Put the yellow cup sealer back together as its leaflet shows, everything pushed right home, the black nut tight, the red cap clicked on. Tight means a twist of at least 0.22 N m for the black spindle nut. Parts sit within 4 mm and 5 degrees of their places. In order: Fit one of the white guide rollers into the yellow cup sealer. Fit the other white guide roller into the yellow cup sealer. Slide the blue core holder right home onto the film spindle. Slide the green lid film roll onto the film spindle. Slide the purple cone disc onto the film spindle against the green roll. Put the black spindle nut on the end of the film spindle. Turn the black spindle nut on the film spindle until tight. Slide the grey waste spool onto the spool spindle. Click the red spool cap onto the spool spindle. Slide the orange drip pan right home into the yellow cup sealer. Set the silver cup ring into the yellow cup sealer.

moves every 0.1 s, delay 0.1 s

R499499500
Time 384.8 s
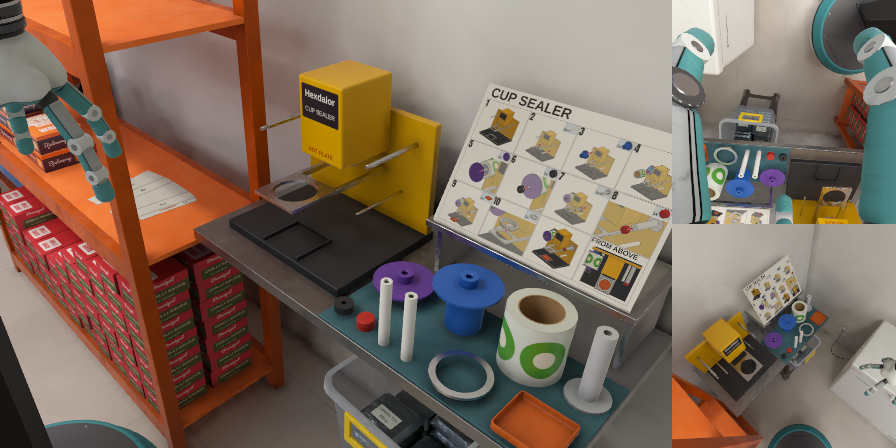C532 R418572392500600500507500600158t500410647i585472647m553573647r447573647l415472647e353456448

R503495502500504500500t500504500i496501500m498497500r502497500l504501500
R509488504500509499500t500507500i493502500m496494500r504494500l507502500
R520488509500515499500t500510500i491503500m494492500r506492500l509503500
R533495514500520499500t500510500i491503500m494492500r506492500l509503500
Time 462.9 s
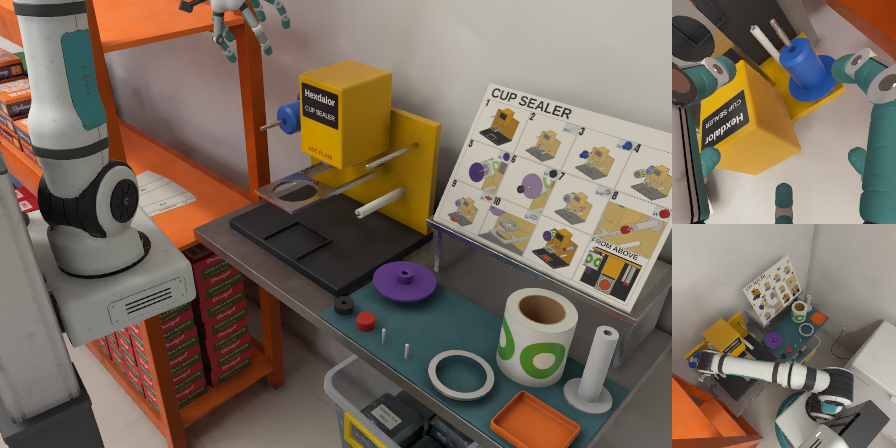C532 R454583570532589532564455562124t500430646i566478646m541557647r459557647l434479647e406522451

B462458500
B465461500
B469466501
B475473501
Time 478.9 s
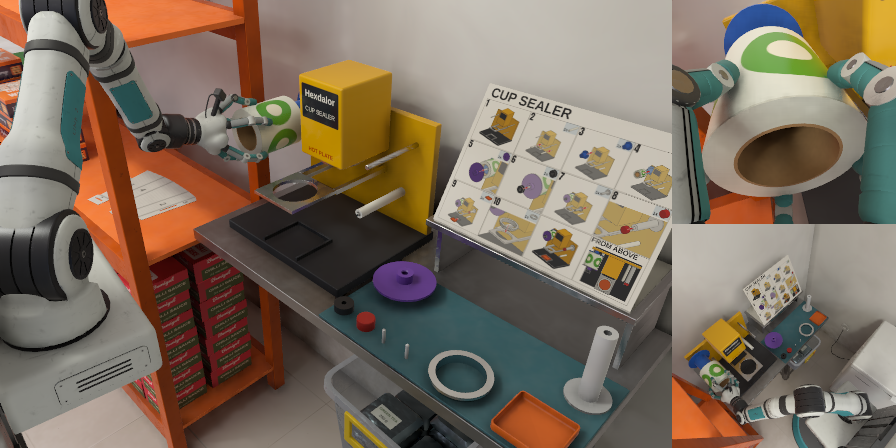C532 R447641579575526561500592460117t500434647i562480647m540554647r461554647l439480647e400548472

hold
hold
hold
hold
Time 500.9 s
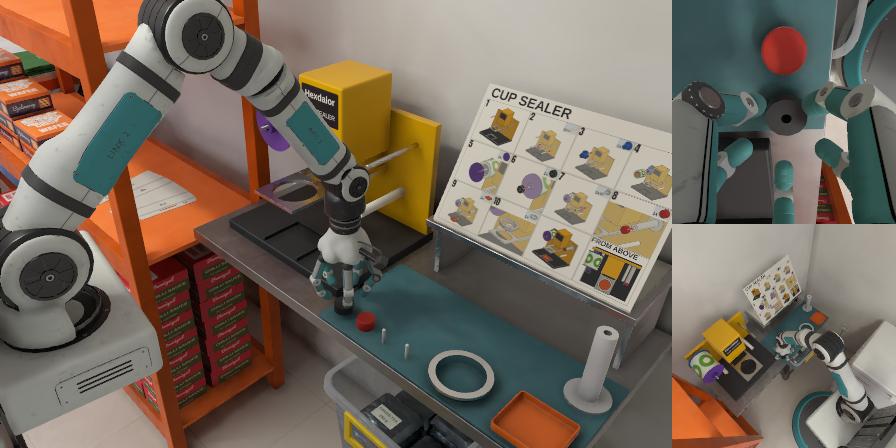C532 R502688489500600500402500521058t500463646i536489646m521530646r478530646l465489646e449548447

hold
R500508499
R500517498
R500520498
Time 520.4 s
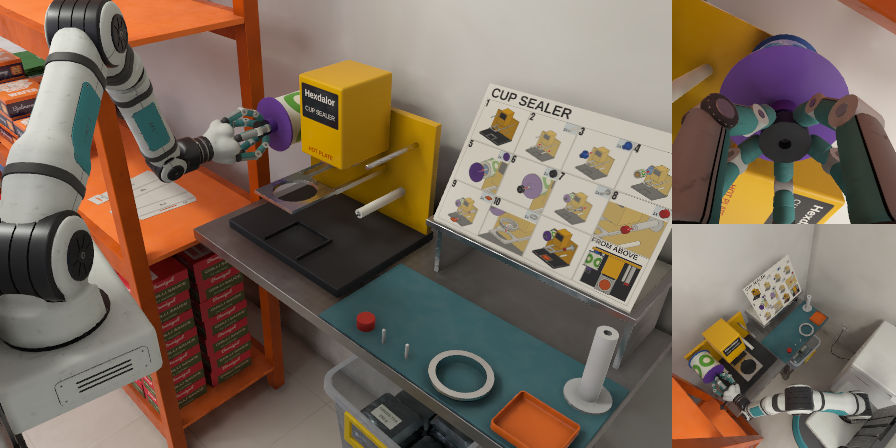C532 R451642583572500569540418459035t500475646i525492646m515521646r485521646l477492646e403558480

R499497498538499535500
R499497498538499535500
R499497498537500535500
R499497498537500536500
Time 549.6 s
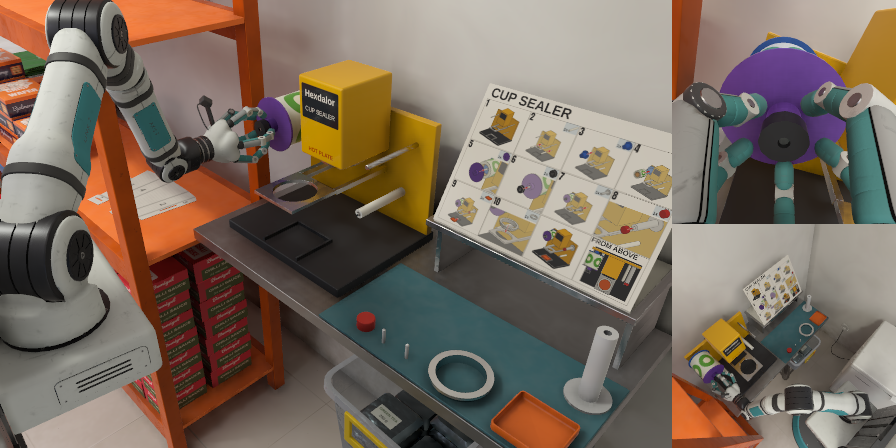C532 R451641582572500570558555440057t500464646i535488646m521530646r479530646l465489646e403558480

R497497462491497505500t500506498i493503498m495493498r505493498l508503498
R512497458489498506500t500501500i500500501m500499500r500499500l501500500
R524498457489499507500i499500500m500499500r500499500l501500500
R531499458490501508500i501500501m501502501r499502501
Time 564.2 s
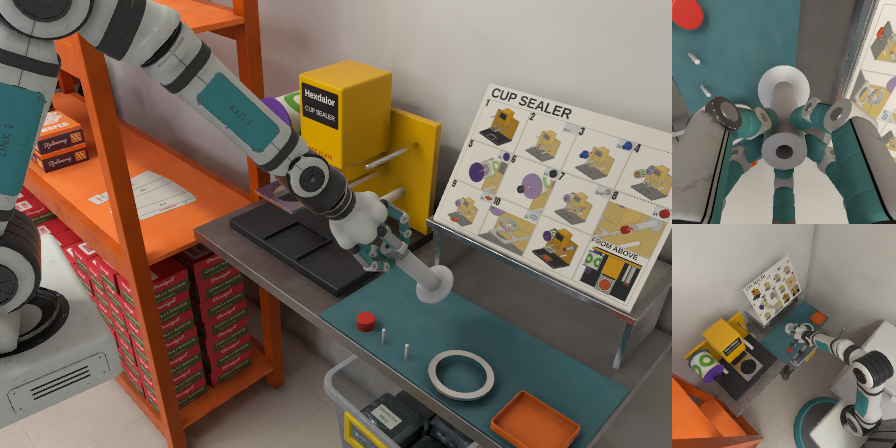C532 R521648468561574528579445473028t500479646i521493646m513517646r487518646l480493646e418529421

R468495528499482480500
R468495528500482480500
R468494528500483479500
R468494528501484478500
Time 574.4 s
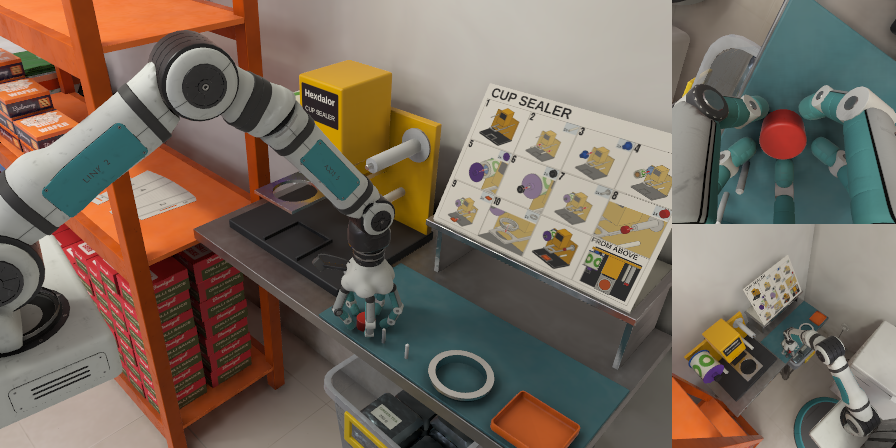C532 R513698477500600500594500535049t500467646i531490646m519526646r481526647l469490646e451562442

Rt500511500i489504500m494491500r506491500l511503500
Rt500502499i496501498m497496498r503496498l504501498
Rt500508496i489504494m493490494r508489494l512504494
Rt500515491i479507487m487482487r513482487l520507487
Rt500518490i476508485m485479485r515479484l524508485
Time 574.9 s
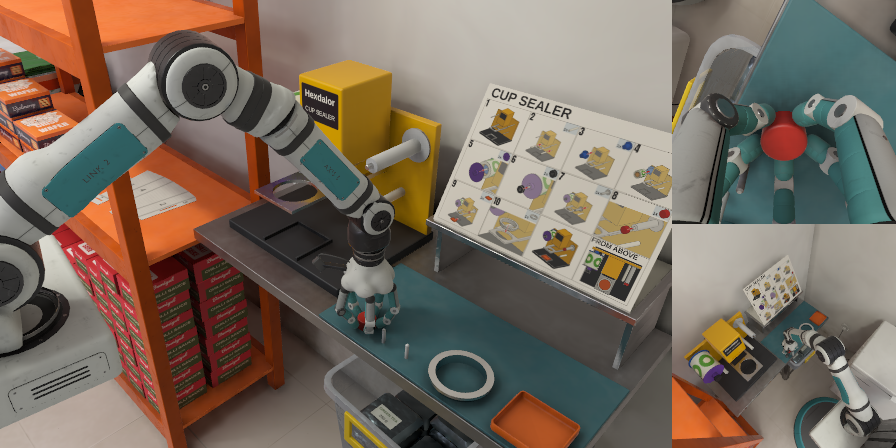C532 R513698477500600500594500535033t500475646i524492646m514520646r486520646l477492646e451562442

Rt500517491i476507486m485480486r515480485l523508486
R500497499
R500491499l522508487
R499485499r514480486
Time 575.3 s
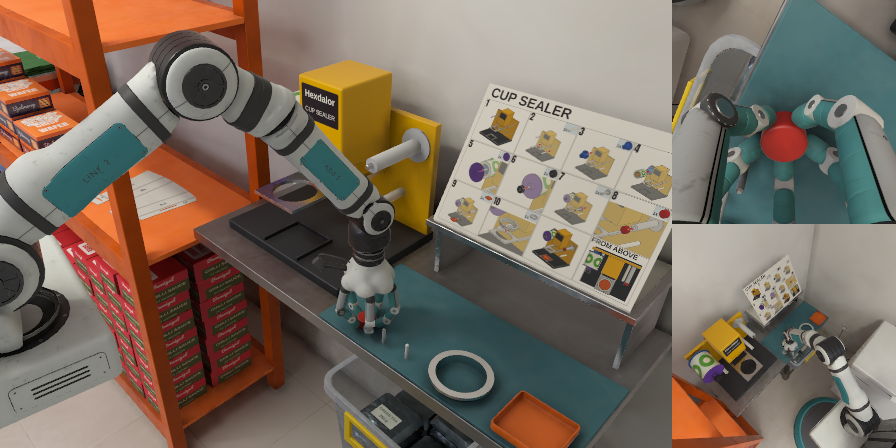C532 R513698477500600500594500535031t500476645i523493645m514519645r487519645l478492645e451562442

R499483499
R499484499
R499490499
hold
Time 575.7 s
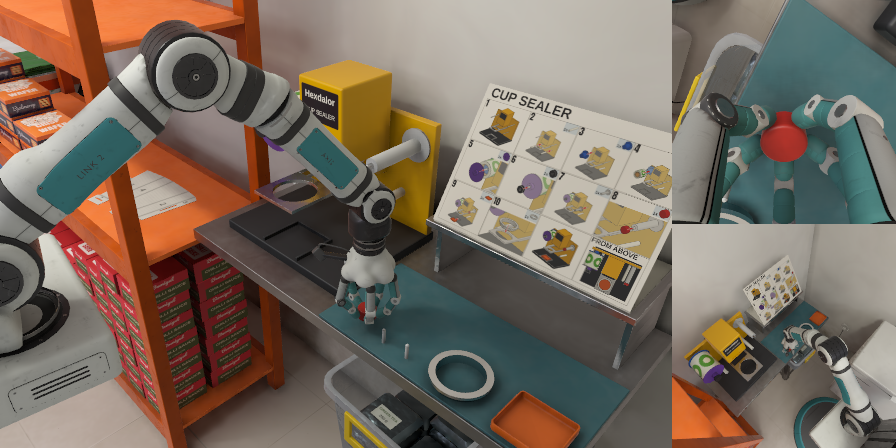C532 R513691477500600500594500535031t500476645i523493645m514519645r486519645l478492645e448558441

hold
R498488502503503496500
R496476506506505490500
R492468514510506485500
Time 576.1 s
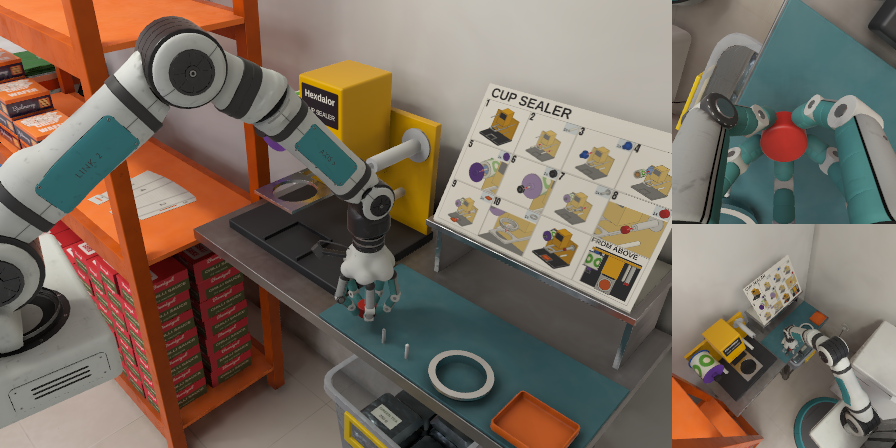C532 R513689477503600502594497534031t500476645i523493645m514519645r486519645l478492645e447555440

R489466523513506482500
R488466528516506480500
R487469529518505480500
R488473527518504483500
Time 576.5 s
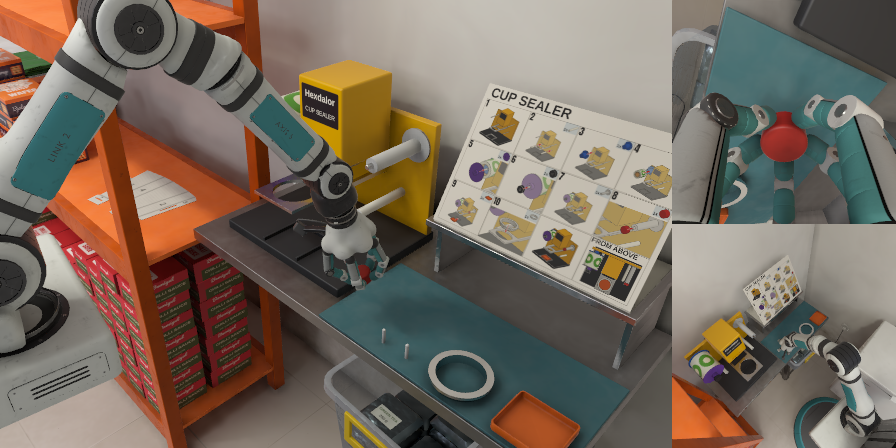C532 R510674487529594519592467521031t500476645i523493645m514519645r486519645l478492645e433542437

R490476524517503485500
R491477524518502486500
R489475527521501485500
R489474528523500485500
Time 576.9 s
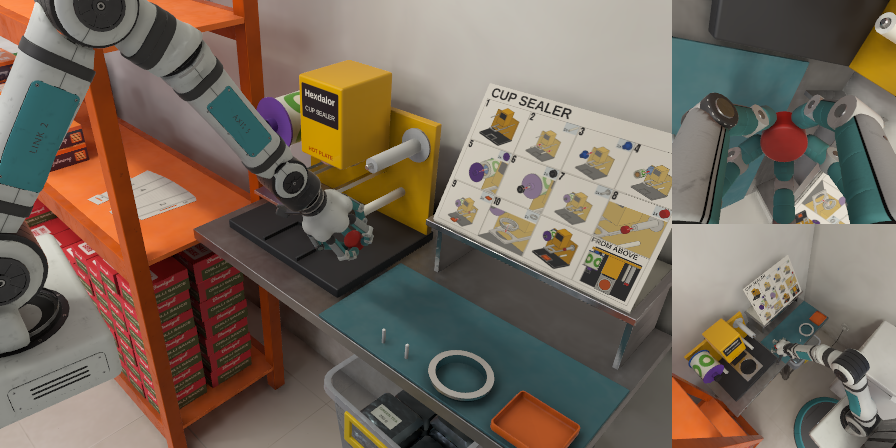C532 R506663499552576540581442504031t500476645i523493645m514519645r486519645l478492645e423536435

R492473527523500485500
R495475526524500485500
R498477525524499485500
R503479525524498486500i476506486m486481486
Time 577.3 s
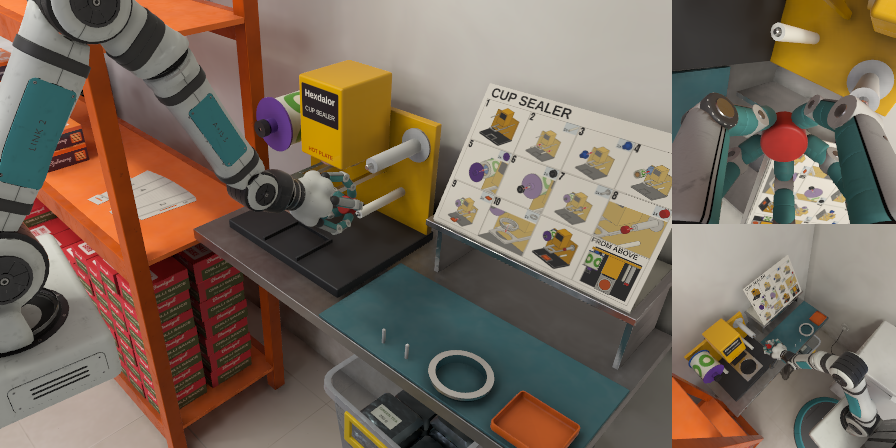C532 R503651513566544561567428480031t500476645i523493645m514519645r486519645l478492645e422536438

R508483523523498487500
R511489520520499489500
R513495516514499491500
R510499509508499494500
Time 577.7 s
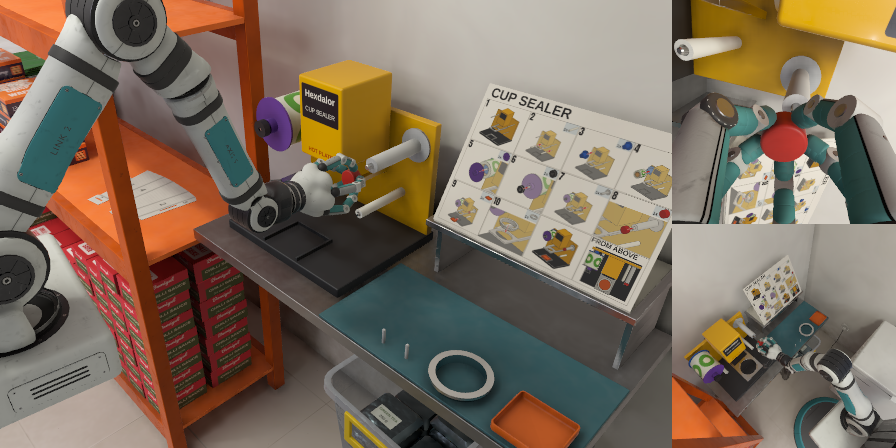C532 R505643524570510571554427457031t500476645i523492645m514518645r486519645l478492645e429545448

R505500502
R501499499
hold
hold
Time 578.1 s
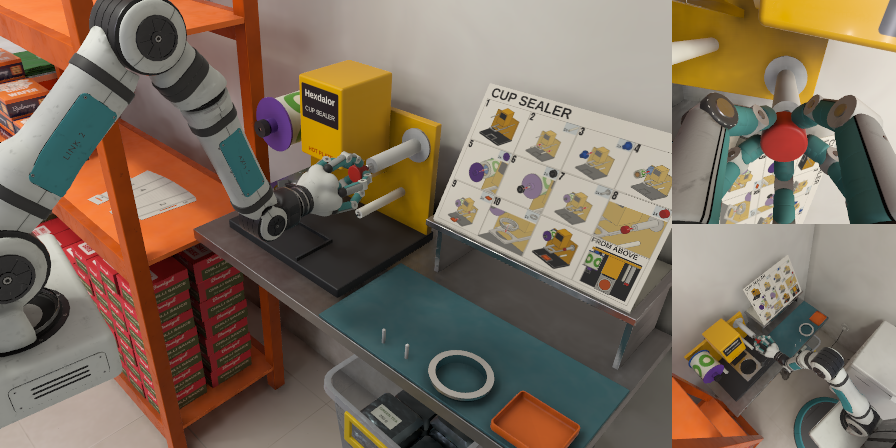C532 R508642526569501572550428453031t500476645i523492645m514518645r486519645l478492645e433550451

R505498504500501500500
R509497508
R509498508
R508498506
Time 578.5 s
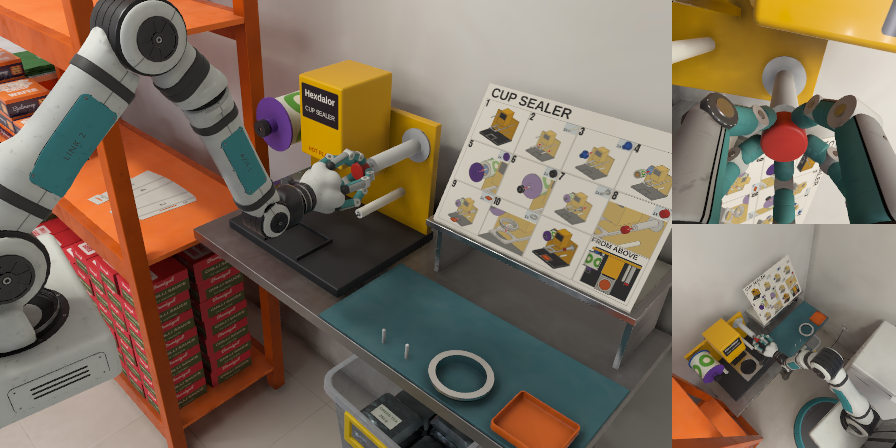C532 R510642529570501571550428452031t500476645i523492645m514518645r486519645l478492645e433550451

hold
hold
hold
R499499499t500517491i476505487m486481487l521509488
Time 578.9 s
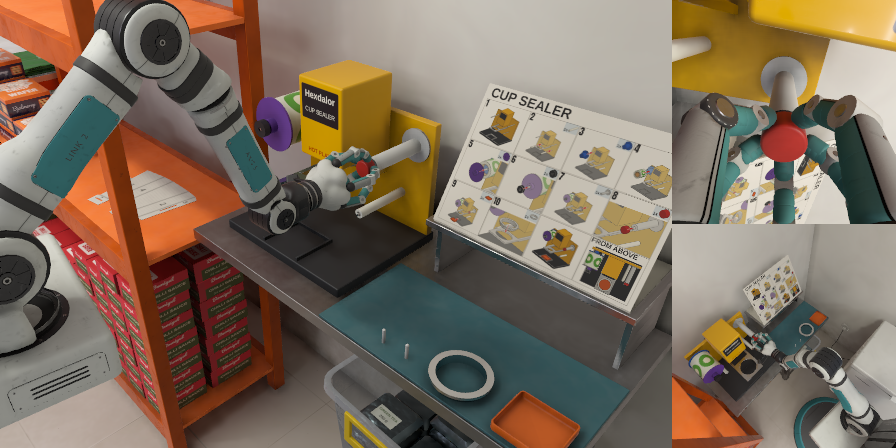C532 R513641530570501571550428452031t500476645i523492645m514518645r486519645l478492645e433551452

R500499500t500520489i473506484m484478484r516478484l524510485
R502499502t500522487i471507482m483476482r517476482l527510483
R505499504i471507481r518476481l528510482
R506499505m482476481
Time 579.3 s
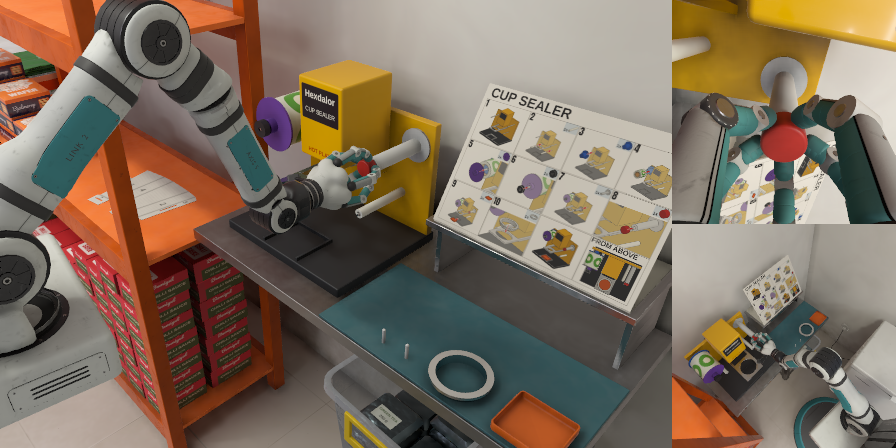C532 R513641531570501571550428452031t500476645i523492645m514518645r486519645l478493645e434551452

R506499505r517475481
R506499505
Rt500521488i471510481r517475481l529509481
R505499505
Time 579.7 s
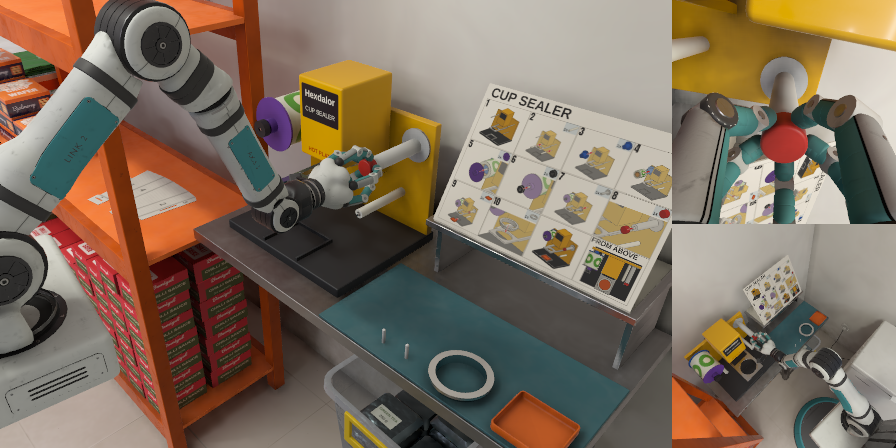C532 R514641532570501571550428452031t500476645i523493645m514518645r487519645l478493645e434552452

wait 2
R501499501
R498499498
R498499498
hold
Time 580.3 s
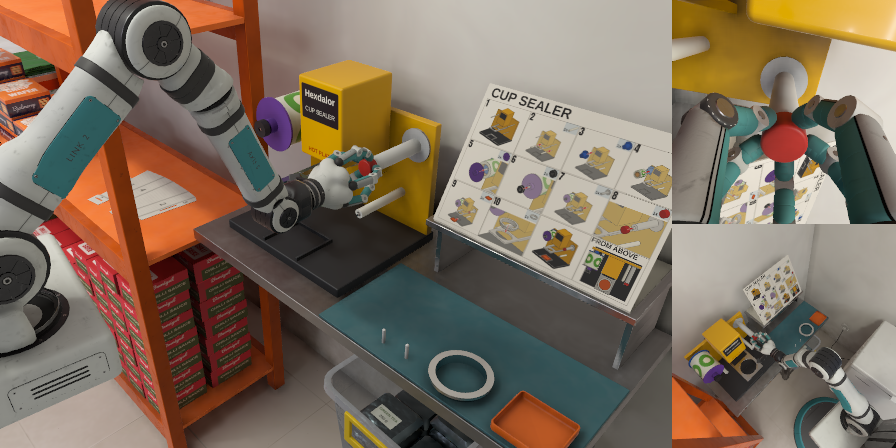C532 R514641532570501571550428452031t500476645i523493645m514518645r487519645l478493645e434552452

hold
R499499499t500511495i484505492m490487492r510486492l515505492
R500499500t500501500i499500500m500499500r500499500l501500500
Rt500499500i501500500m500501500r500501500l499500500
hold
Rt500499499i500500499m500500499r500500499l500500499
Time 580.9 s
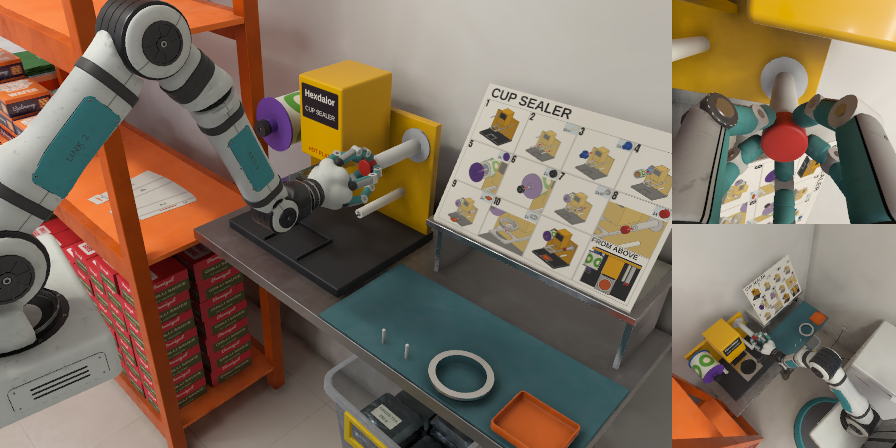C532 R514641532570501571550428452035t500474646i525492646m515520646r486521646l476492646e434552452

Ri500500499
Rt500495500i504498500m503503500r497503500l496498500
Rt500493501i508497501m505506501r495506501l492497501
Rm505507501r494507501l491497501
Ri504499501m503504501r497504501l495498501
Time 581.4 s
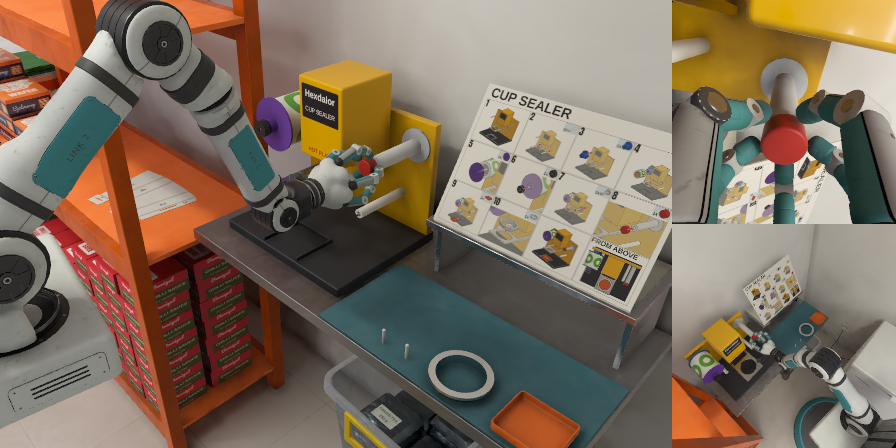C532 R514642532570501571550428452046t500469646i530490646m518524646r482525646l471490646e434552452

hold
hold
Rt500499500
hold
hold
R500499497
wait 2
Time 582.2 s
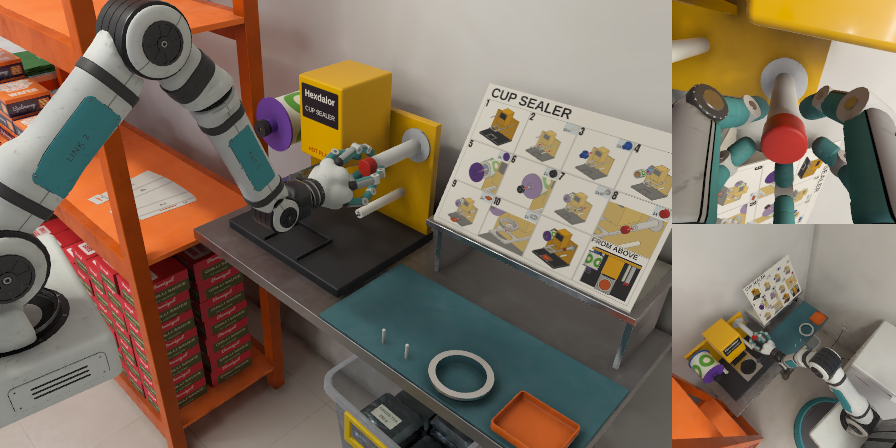C532 R514642532570501571550428452052t500466646i532490646m520527647r480528647l468489646e434552452

R499498499
hold
R495499495
R488499487
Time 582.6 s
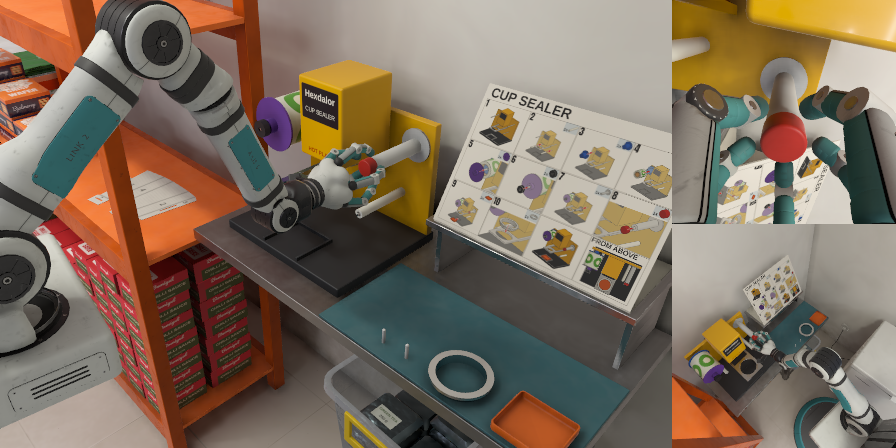C532 R513641531570501571550428452052t500466646i532490646m520527647r480528647l468489646e434551452

R485500478496501501500t500502500i497501500m498498500r502497500l503501500
R487503468489502503500t500504500i496501500m497496500r503496500l504502500
R496506461484504504500i496501500l504502500
R508509458480505504500t500501500i497501499m498497499r502497499l503501499
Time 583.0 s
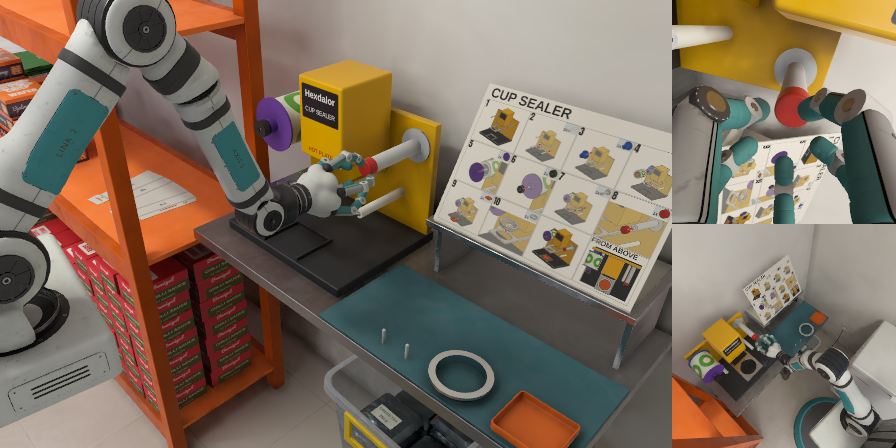C532 R508643520571511569551424459046t500469646i530491646m518525647r482525647l470490646e430546448

R517512457479505504500t500509496i487504494m492489494r509488494l513504494
R521513457479505505500t500499500i499500500m499500500r501499500l501500500
R522513458479505505500t500505498i493502497m495494497r505493497l507503497
R523512459480504505500t500496502i506498503m504505503r496506503l494498503
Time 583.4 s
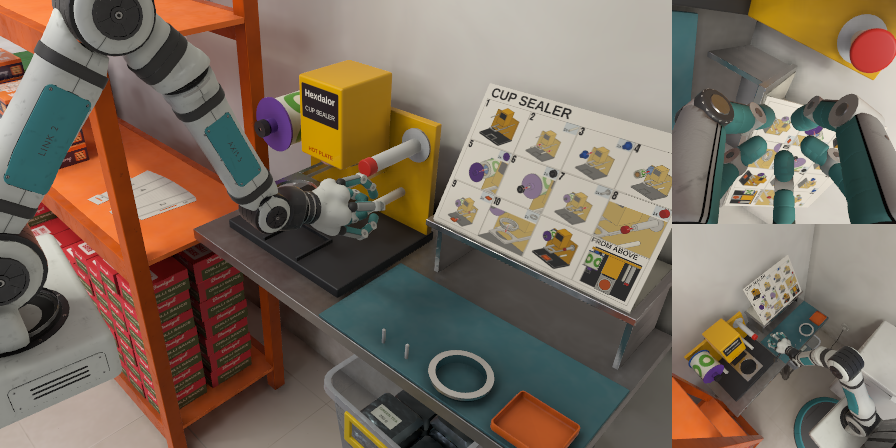C532 R516649502575535556554418481034t500473645i523492644m514519644r486519645l477492644e428539438

R523512459481503506500t500500501i500500501m500499500r499500500l500500501
R524511460481502507500t500498502i505498503m504505503r496505502l495498503
R524511460481501508500t500499501
R524511460482500508500m502503501
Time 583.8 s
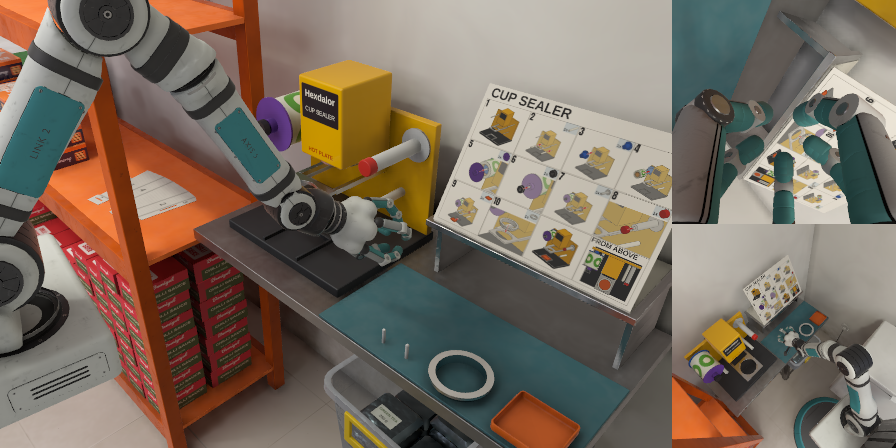C532 R526656484572557540561420503038t500472646i525491646m516521646r484521646l475492646e429537431

R524512460483500509500
R524512460484499510500i501500500l499500500
R524511460485498510500
R525511460486497510500
